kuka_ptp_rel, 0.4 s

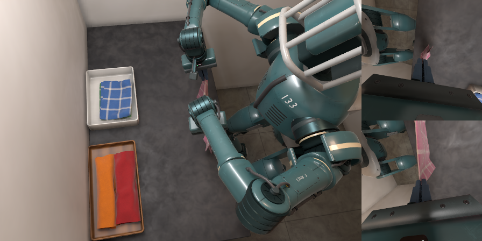R joints 78 53 -69 128 111 -104 -7, 285 -177 199, -32 6 -95, 95 -6 -32, 3. L joints 121 21 -115 115 -49 70 162, 300 47 198, -30 -1 -95, 95 -8 -30, 2. Torso joints 324. Camera 511 372 1063, -12 -40 -91, -99 15 6

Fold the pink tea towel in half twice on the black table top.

R: GRIP(3.2)
L: GRIP(0.0)
